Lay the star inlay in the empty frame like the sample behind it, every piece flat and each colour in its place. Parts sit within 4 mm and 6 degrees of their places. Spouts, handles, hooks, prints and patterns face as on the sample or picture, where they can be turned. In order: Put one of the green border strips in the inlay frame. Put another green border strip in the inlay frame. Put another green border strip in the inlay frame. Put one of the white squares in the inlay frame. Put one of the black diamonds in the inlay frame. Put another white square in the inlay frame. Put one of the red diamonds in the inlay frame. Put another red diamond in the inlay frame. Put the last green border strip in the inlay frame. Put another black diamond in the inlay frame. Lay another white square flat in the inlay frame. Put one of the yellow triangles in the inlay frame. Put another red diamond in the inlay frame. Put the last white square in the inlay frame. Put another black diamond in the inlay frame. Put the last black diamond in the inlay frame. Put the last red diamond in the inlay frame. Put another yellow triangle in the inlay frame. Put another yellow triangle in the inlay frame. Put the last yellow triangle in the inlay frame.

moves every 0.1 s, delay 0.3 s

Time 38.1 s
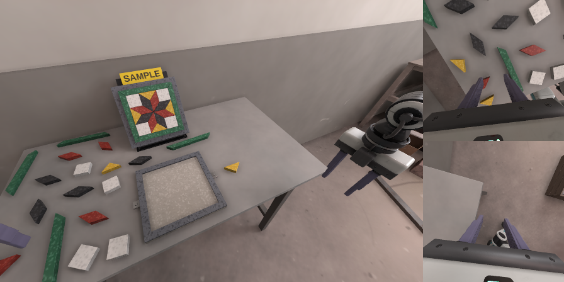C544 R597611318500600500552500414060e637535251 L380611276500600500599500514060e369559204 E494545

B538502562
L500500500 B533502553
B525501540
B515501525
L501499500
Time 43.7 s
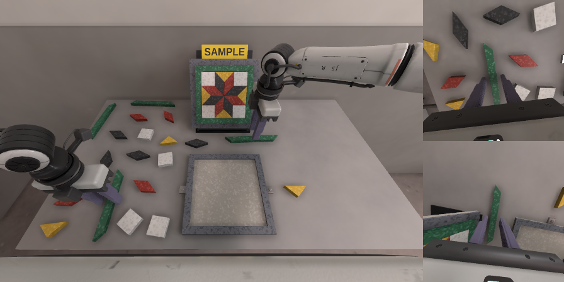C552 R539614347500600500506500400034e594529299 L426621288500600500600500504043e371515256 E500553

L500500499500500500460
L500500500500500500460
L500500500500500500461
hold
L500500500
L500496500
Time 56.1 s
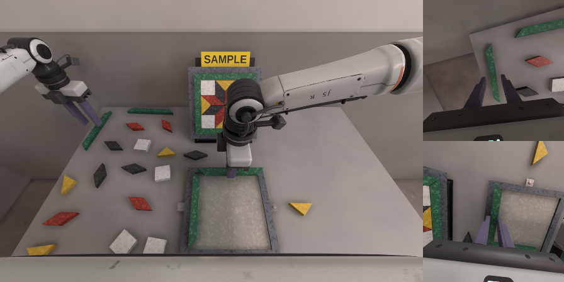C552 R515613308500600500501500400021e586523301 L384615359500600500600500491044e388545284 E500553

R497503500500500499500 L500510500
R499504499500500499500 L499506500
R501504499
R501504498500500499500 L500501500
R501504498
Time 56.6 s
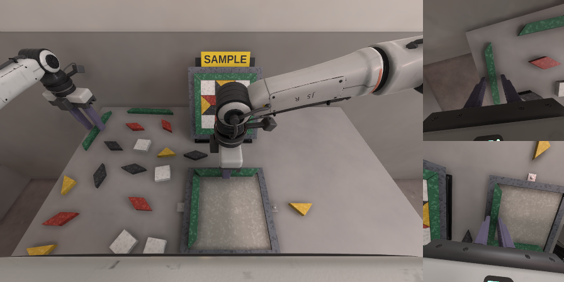C552 R511615308502600500500500400021e581524303 L384621359500600500600500490044e390548284 E500553

R500504499
R499503500
R498501500500500501500
R498501500500500502500
R499502500500500502500
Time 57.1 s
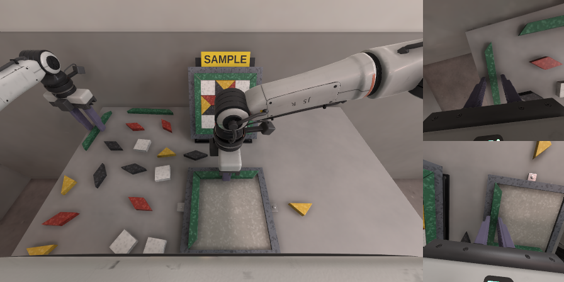C552 R512618308503600500500500400021e580525303 L384622359500600500600500490044e390548284 E500553

R500502500500500502500
R501502501
hold
hold
R500500501
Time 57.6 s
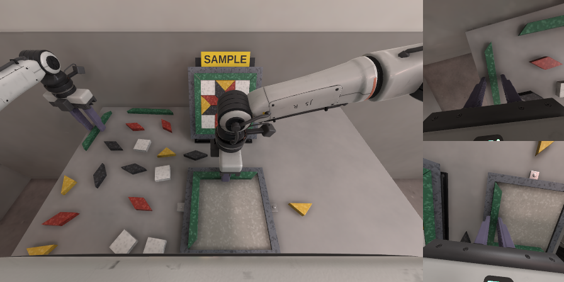C552 R511619308500600500500500400021e581526303 L384622359500600500600500490044e390548284 E500553

hold
hold
R500500500500500500510 L500500500500500500460
R500500500500500500508 L500500500500500500460
L500500500500500500460
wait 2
L500500500500500500478
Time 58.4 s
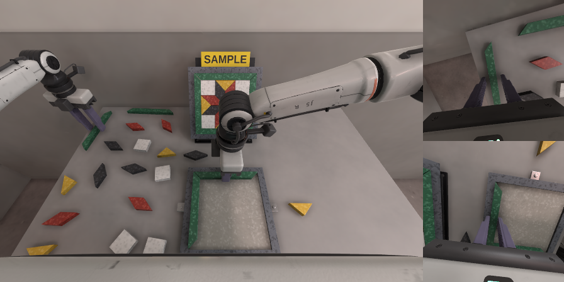C552 R511619308500600500500500400031e582527303 L384622359500600500600500490044e390548284 E500553

R500499500 L500499500
R500493500 L500493500
R502487501500501500527 L502486499
R509486506500502500500 L510482495
R517489512500504500500 L520481490
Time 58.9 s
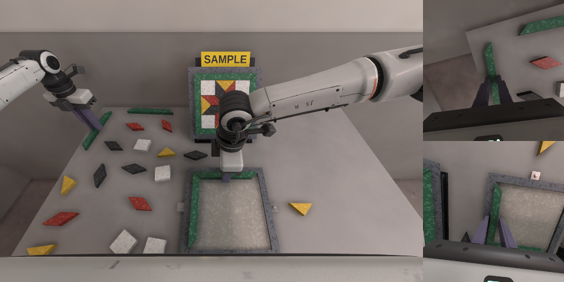C552 R511619308500600500500500400029e582526303 L384622359500600500600500490021e390548284 E500553

R527494520500507500500 L532483485500499500500
R536498526500509500500 L541487481
R541500530500510500500 L547492478e492498492
R542500531500510499500 L550495476499499499500
R543500531500511499500 L551498476
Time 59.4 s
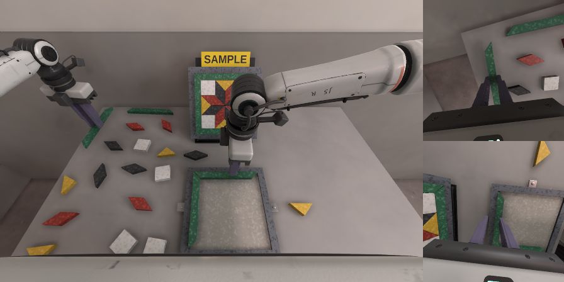C552 R519613314500600500494500400044e589524300 L393613355499600501600501491021e385546280 E500553

R543500531501511500500e519499488 L550500475499499499500
R540500530501510500500 L551500476
R536500527500509499500 L551500476499499499500
R528501520500507499500 L551500476
R519500514501504500500 L550500476e513504512
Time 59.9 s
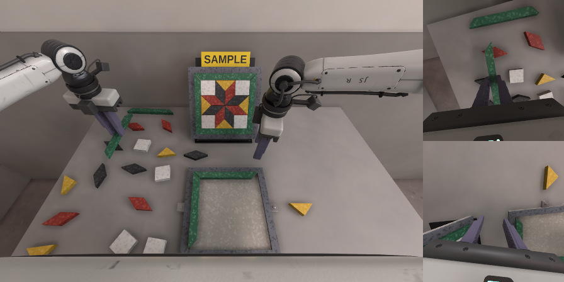C552 R542613331500600500474500403056e603524293 L420611343499600501600501493021e382547277 E500553

R510499507501502500500 L550500476500499500500e516502515
L550500476
L550499477500499499500
L550499476499499499500
L550500476
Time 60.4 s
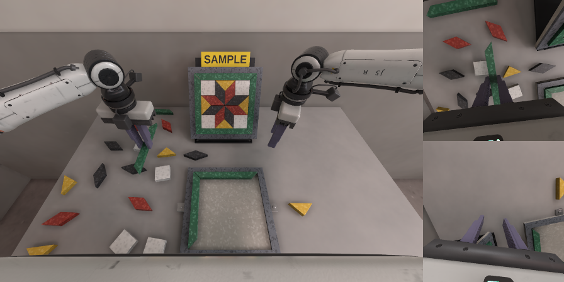C552 R555613341500600500463500407056e607526290 L448611330499600501600501495021e389550283 E500553

L550500476500499500500
L550499476
L550499476500499499500e539503516
L549500476e541502514
L549500477500499499500
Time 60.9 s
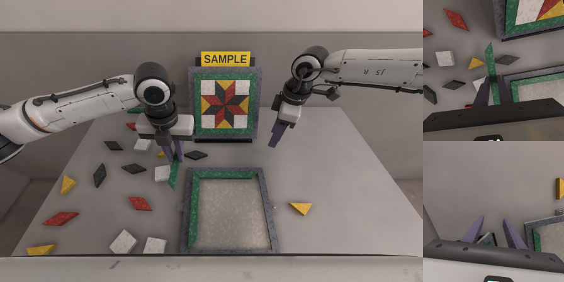C552 R555613341500600500463500407056e607525290 L475611316499600501600501496021e405554294 E500553

L550500477
L551499476e547491509
L550499476500499499500e548487506
L549499477e548493501
L546500478500499499500
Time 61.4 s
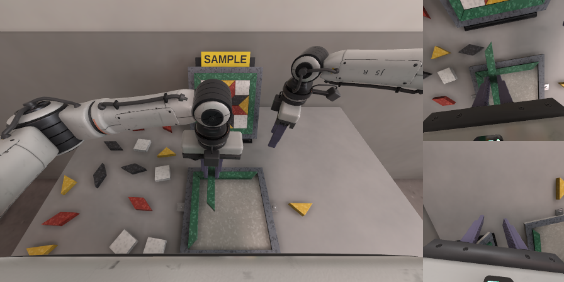C552 R555613341500600500463500407056e607525290 L503611303499600501600501498021e430556301 E500553

L542502480
L533503484
L522504489
L511503495
R500500501 L503502499500499500500
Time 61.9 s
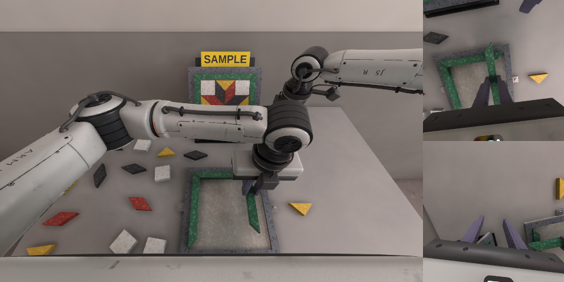C552 R555613341500600500463500407056e607525290 L531612290499600501600501500021e459553301 E500553

hold
hold
hold
L500499500
hold
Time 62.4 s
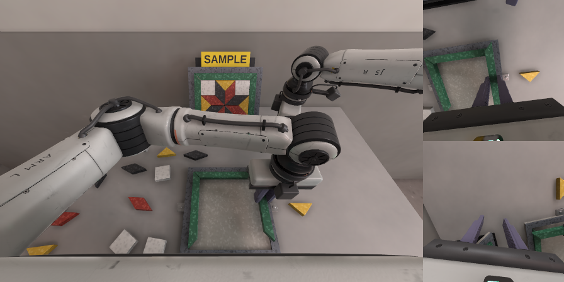C552 R555613341500600500463500407056e607525290 L536613288499600501600501501021e462553300 E500553

hold
L500501496
L500503493
L500504492501500500500
L500503494
L500504496501500500500
L500505499
L499504500501500500500
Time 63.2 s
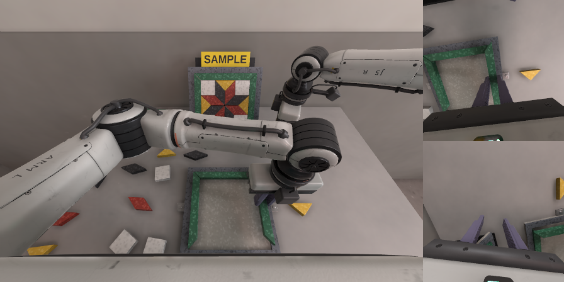C552 R555613341500600500463500407056e607525290 L536614285499600502600501501021e463554299 E500553

L498503501
L498504501501500500500
L499504501
L499503500500500500500
L500501498499500500500
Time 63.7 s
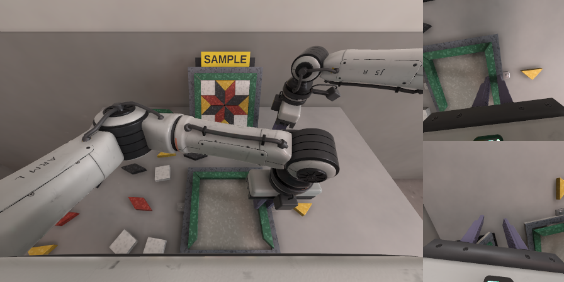C552 R555613341500600500463500407056e607525290 L535617285499600503600501501021e462555299 E500553

L500501498498500500500
L500502499498500500500
L501503500498500500500
L502502501
L502501501
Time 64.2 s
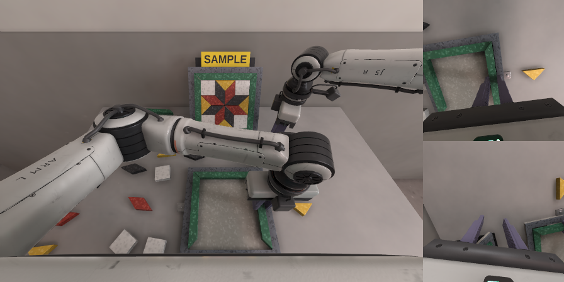C552 R555613341500600500463500407056e607525290 L535618285500600502600500500021e462556299 E500553

L501500500
hold
hold
hold
L501500500500500500510
L501500500500500500508
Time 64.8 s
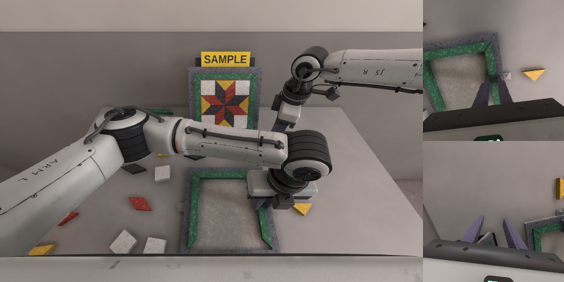C552 R555613341500600500463500407056e607525290 L535619285499600500600501500021e462557299 E500553

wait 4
L499499500
L499493500
L498487501500500500540
L490486504500499500500
L479488507500498500500
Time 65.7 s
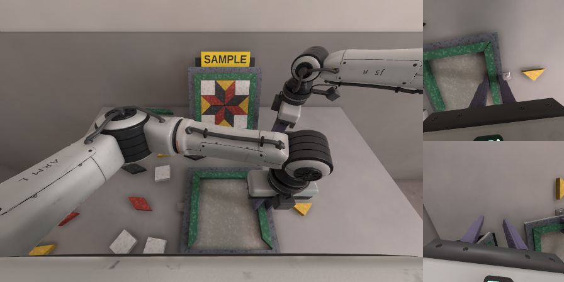C552 R555613341500600500463500407056e607525290 L536619285499600500600501500029e462557299 E500553

L467492511500498500500
L458498515500497500500e457498508
L452500517500497500500
L449500518499497501500
L449500518499496501500
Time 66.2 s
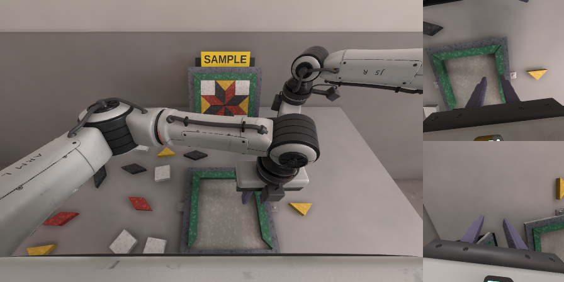C552 R555613341500600500463500407056e607525290 L527613288500600501600500502050e454555301 E500553

L449501518500496501500
L449501518500496501500
L449500518500496501500
L449500518500497500500e451493482
L450500517500497500500e455490480
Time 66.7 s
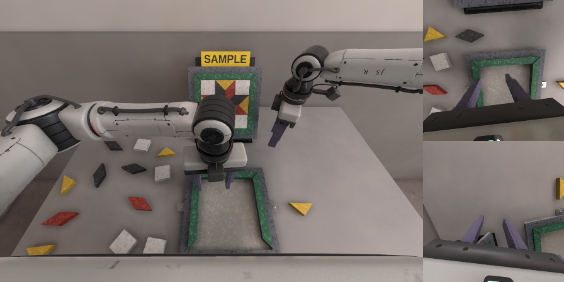C552 R555613341500600500463500407056e607525290 L499613298500600500600500509069e424554301 E500553

L452500516500497501500
L457500515500497501500
L466502512500497501500
L476504509
L488504505
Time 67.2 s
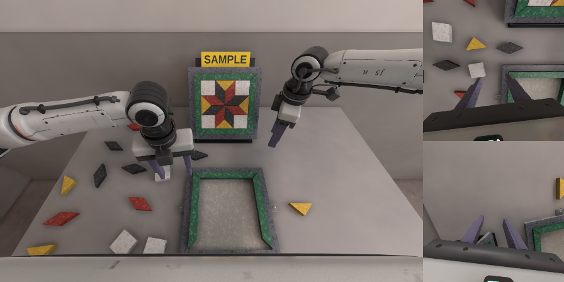C552 R555613341500600500463500407056e607525290 L471613307500600500599500516069e398551290 E500553

hold
L500501500
hold
hold
hold
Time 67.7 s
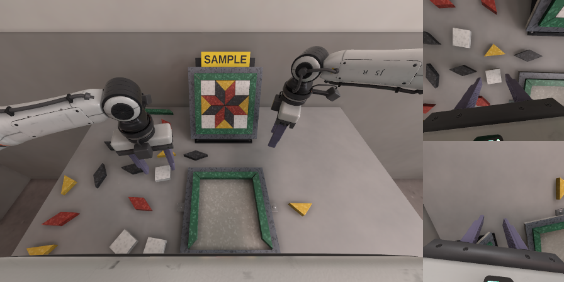C552 R555613341500600500463500407056e607525290 L460614311500600500598500518069e390550284 E500553

L501505500
L500510500
L500513500
L500513500
L500509500
L500505500
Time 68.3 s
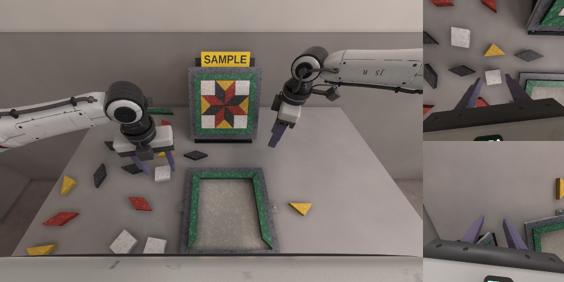C552 R555613341500600500463500407056e607525290 L460617311499600500598501518069e390552284 E500553

L500503500
hold
hold
hold
L500500499500500500460
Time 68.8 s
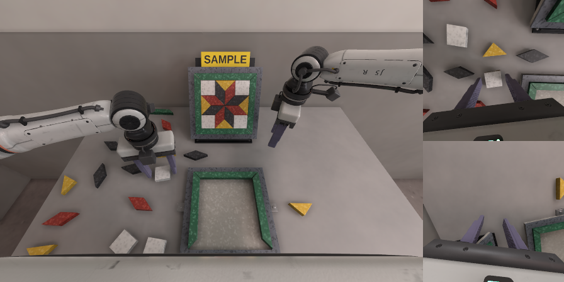C552 R555613341500600500463500407056e607525290 L460621311499600501598501518069e390554284 E500553

L500500500500500500460
L500500500500500500460
hold
hold
L500500500500500500460
L500500500500500500490
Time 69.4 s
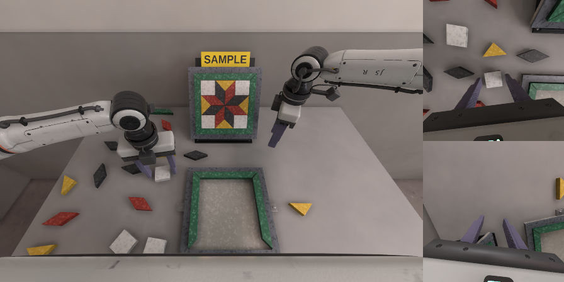C552 R555613341500600500463500407056e607525290 L460621311499600501598501518065e390554284 E500553

L500500500500500500490
L500496500500500500490
L500490500
L505484499
L513482497500502500500
L524483494500504500500
L535486491500505500500
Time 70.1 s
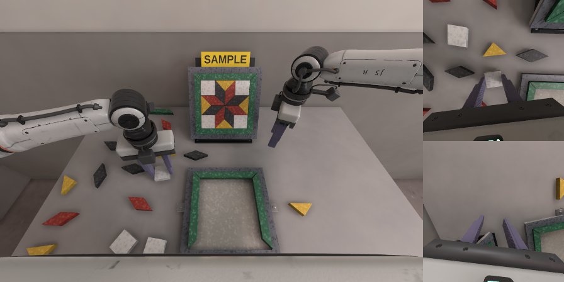C552 R555613341500600500463500407056e607525290 L460618311499600501598501518047e391552284 E500553

L542490489500505500500e533497523
L545496488500506500500
L544499488500506500500
L542500488500506499500
L535501490500505499500
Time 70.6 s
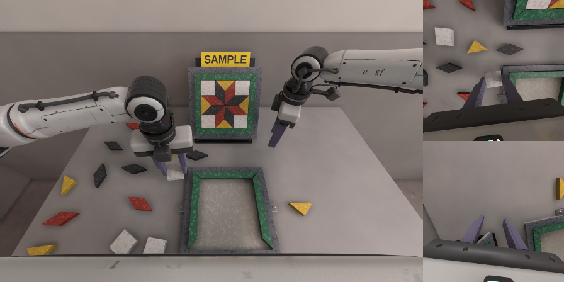C552 R555613341500600500463500407056e607525290 L475611307499600501599501511047e402551293 E500553

L525503493500504499500
L515503496
L507502498
hold
L500500500
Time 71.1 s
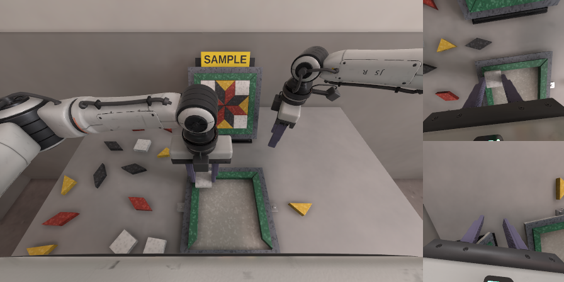C552 R555613341500600500463500407056e607525290 L495612301499600501600501501047e421553301 E500553

hold
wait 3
L501502496
L501505493
L501506495
L500505498
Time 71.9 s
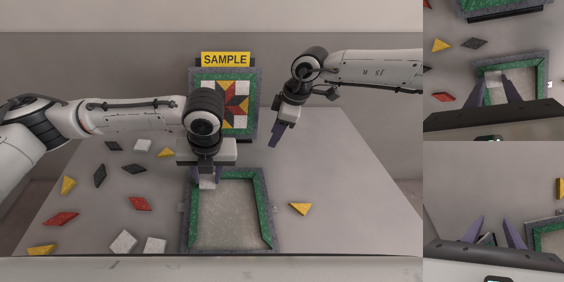C552 R555613341500600500463500407056e607525290 L497612301500600501600500501047e423553301 E500553

L500505499
L500506500
L499506501
L498505502
L498503502
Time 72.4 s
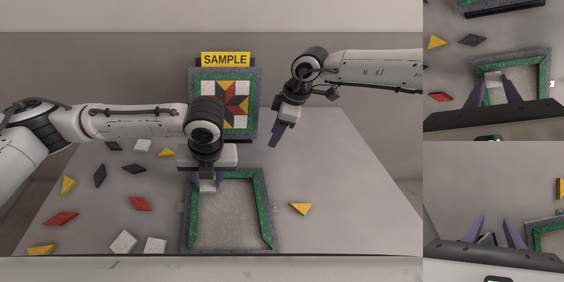C552 R555613341500600500463500407056e607525290 L498615299500600501600500501047e423555300 E500553

hold
hold
L500500501500500500510
L500500500500500500508
hold
L500500500
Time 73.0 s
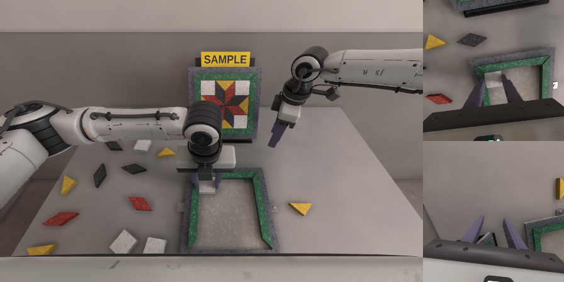C552 R555613341500600500463500407056e607525290 L497617299500600501600500501047e422556300 E500553

L500499500
L500493500
L498488500
L490489501500501500500
L479494502
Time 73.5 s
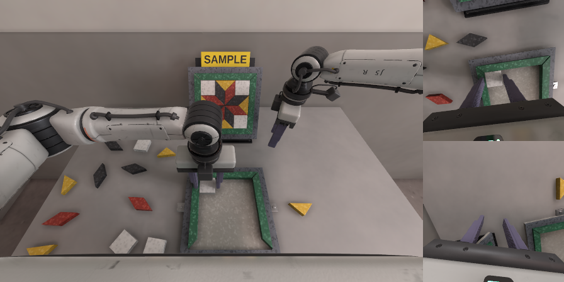C552 R555613341500600500463500407056e607525290 L497617299500600500600500501055e422556300 E500553

L467498504500503500500e468493491
L457500505500504500500
L451500505500504501500
L449500505499504501500
L448500506499504500500
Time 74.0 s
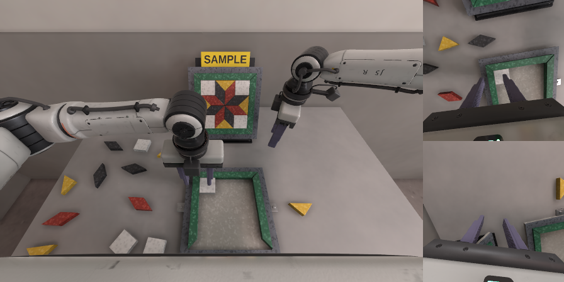C552 R555613341500600500463500407056e607525290 L488613300500600501600500498055e413553298 E500553

L448500506500504500500
L448500506500504501500
L448500506500504501500
L448500506500504501500
L448500506500504501500
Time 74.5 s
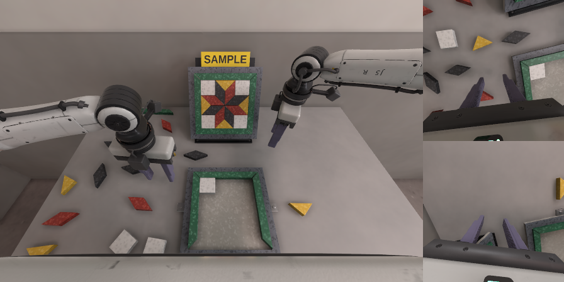C552 R555613341500600500463500407056e607525290 L460613303501600501600500490055e388549282 E500553

L448500506500504501500
L449501506500504500500
L452500505500504500500
L456500505500503501500
L466502504500502501500
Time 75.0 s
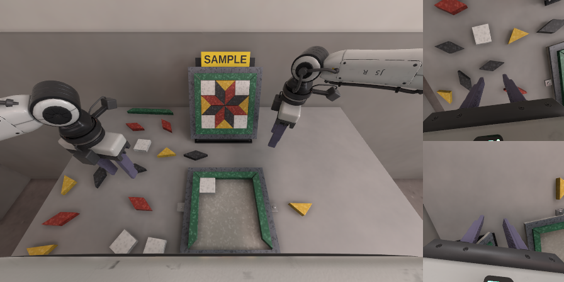C552 R555613341500600500463500407056e607525290 L431613307500600501598500483055e371544261 E500553

L476504503500502501500
L488504501
hold
L500501500500500500500
hold
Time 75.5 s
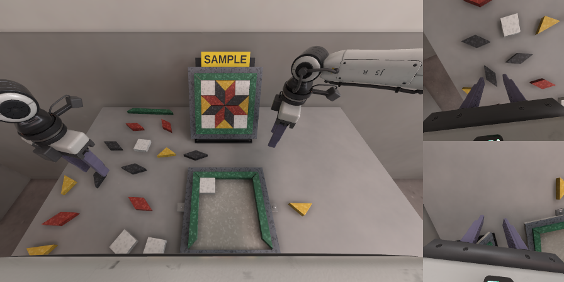C552 R555613341500600500463500407056e607525290 L410614309500600500597500477055e366541248 E500553

hold
hold
L500505500
L500510500
L500513501
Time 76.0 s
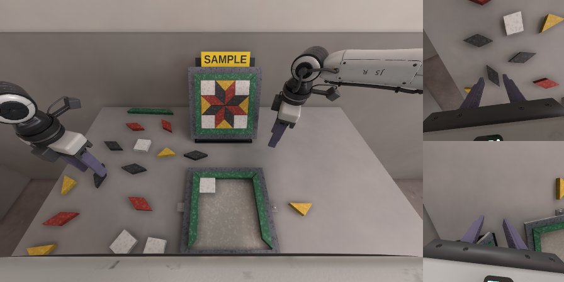C552 R555613341500600500463500407056e607525290 L409615309500600500597500477055e366541247 E500553

L500512501
L500509500
L500505500
L499503500
hold
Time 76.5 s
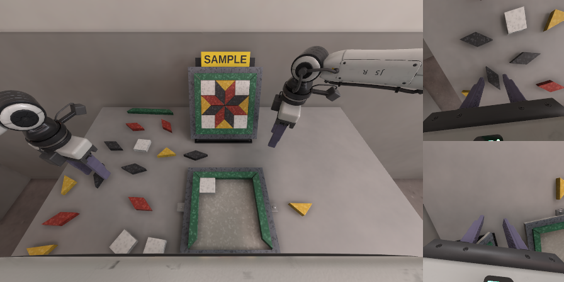C552 R555613341500600500463500407056e607525290 L409620309500600500597500477055e366542248 E500553

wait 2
L500500500500500500460
L500500500500500500460
L500500500500500500460
hold
L500500500500500500460
L500500500500500500490
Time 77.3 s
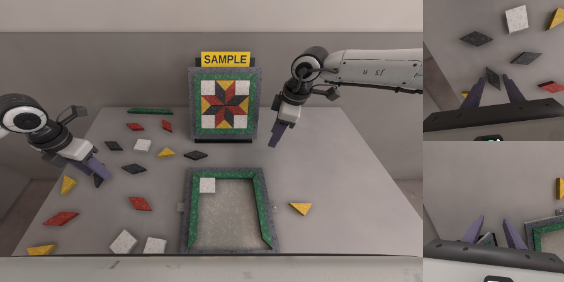C552 R555613341500600500463500407056e607525290 L409621309500600500597500477054e366542248 E500553

L500496500500500500490e500496501
L500489500500500500490e500494501
L506484500
L516483498500499500500
L527483497500498500500
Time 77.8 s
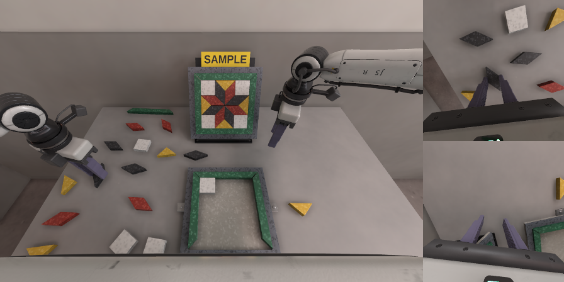C552 R555613341500600500463500407056e607525290 L409620309500600500597500477032e366542248 E500553

L538486495500497500500
L547491494500497500500
L550496493500497500500
L551499493499497499500
L552500493499496499500e523507538
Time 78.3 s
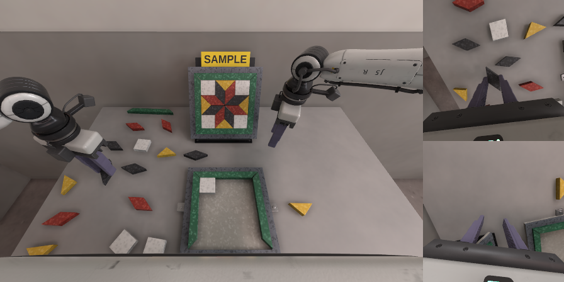C552 R555613341500600500463500407056e607525290 L423611307499600501598501480032e368541254 E500553

L552500493500496500500
L552500493500497500500
L552500493500497499500
L551500494500496499500
L551500493500496499500
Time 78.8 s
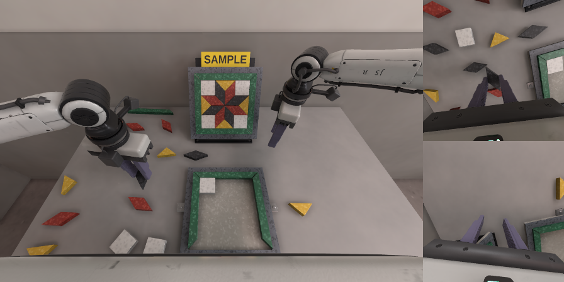C552 R555613341500600500463500407056e607525290 L451611304499600500599501487032e380546275 E500553

L552500493500496499500e546504529
L552500493500497499500
L552499494500497499500
L550500493500496500500
L547500494501497500500
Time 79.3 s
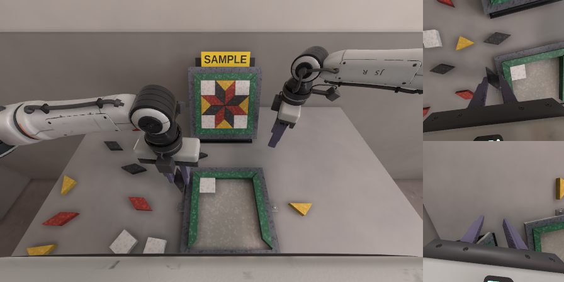C552 R555613341500600500463500407056e607525290 L480611300499600500600501494032e403551294 E500553

L539501495501498499500
L528502496500498499500
L517503498
L507503499
hold
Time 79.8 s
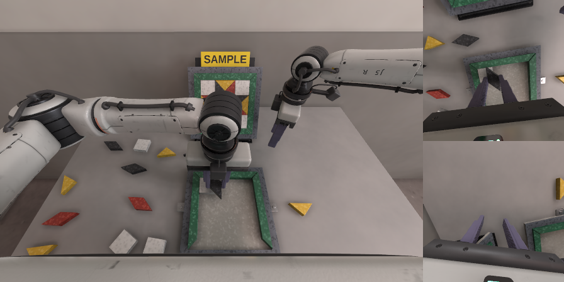C552 R555613341500600500463500407056e607525290 L505611297499600500600501500032e430552302 E500553

hold
hold
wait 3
L501502497
L501504495500499500500
L501505496
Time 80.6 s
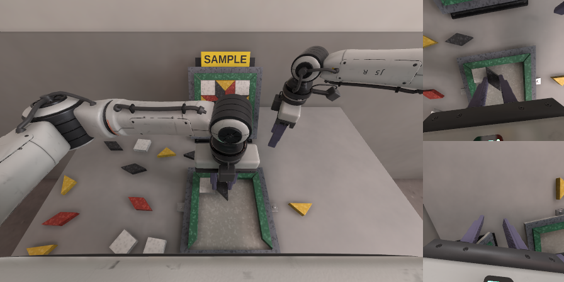C552 R555613341500600500463500407056e607525290 L508612296499600500600501500032e434553303 E500553

L500505499
L500506500
L500506500
L499506500
L498505501
